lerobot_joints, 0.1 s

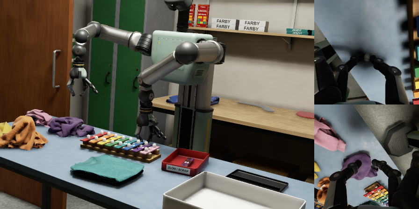R joints 119 68 -122 115 -81 8 -19, 448 -383 985, 0 0 -100, -90 43 0, 24, tips 0 -22 145, 23 102 129, 0 20 147, -23 102 129. L joints 94 19 -124 116 -59 -7 -13, 380 89 819, -5 1 -100, 96 -26 -5, 12, tips 0 16 145, 23 -103 129, 0 -13 147, -23 -98 133. Torso joints 756. Base. Camera 1764 1395 1380, -73 -66 -19, -68 73 8
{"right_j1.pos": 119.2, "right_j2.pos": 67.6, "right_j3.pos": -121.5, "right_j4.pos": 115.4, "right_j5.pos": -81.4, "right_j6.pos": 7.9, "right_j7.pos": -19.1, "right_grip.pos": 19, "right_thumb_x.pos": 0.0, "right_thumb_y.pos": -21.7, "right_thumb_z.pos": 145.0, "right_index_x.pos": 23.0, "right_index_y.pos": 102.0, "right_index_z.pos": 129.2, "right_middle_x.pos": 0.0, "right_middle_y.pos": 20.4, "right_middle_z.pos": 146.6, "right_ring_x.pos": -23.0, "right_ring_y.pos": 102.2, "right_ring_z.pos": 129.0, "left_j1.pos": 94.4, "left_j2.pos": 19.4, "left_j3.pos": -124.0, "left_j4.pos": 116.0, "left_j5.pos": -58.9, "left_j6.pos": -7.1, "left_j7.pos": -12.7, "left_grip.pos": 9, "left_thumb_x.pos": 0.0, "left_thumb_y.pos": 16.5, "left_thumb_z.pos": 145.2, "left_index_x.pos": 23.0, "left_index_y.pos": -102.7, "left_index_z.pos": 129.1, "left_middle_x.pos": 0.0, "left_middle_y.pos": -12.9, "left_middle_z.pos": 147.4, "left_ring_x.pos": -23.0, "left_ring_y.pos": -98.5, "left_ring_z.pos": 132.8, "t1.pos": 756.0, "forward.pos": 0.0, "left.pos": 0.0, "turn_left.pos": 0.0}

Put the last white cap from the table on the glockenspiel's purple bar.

{"right_j1.pos": 119.2, "right_j2.pos": 67.6, "right_j3.pos": -121.5, "right_j4.pos": 115.4, "right_j5.pos": -81.4, "right_j6.pos": 7.8, "right_j7.pos": -19.1, "right_grip.pos": 19, "right_thumb_x.pos": 0.0, "right_thumb_y.pos": -22.3, "right_thumb_z.pos": 144.6, "right_index_x.pos": 23.0, "right_index_y.pos": 102.0, "right_index_z.pos": 129.1, "right_middle_x.pos": 0.0, "right_middle_y.pos": 21.3, "right_middle_z.pos": 147.1, "right_ring_x.pos": -23.0, "right_ring_y.pos": 102.2, "right_ring_z.pos": 128.9, "left_j1.pos": 95.4, "left_j2.pos": 19.7, "left_j3.pos": -123.4, "left_j4.pos": 116.9, "left_j5.pos": -59.6, "left_j6.pos": -6.4, "left_j7.pos": -12.1, "left_grip.pos": 0, "left_thumb_x.pos": 0.0, "left_thumb_y.pos": 16.6, "left_thumb_z.pos": 144.9, "left_index_x.pos": 23.0, "left_index_y.pos": -100.7, "left_index_z.pos": 130.6, "left_middle_x.pos": 0.0, "left_middle_y.pos": -8.9, "left_middle_z.pos": 145.2, "left_ring_x.pos": -23.0, "left_ring_y.pos": -101.0, "left_ring_z.pos": 130.8, "t1.pos": 756.0, "forward.pos": 0.0, "left.pos": 0.0, "turn_left.pos": 0.0}
